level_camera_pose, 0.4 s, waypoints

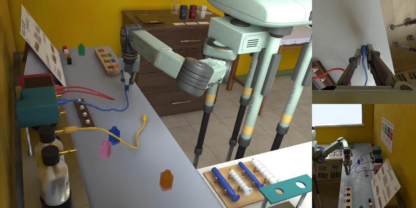R -72 621 1127, -5 99 12, 100 5 5, 14. Base. Camera 674, 5 53 85, 100 -9 0
R482655532495599512600505505014 B500500500

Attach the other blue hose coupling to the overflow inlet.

R474641525465593504584530546000
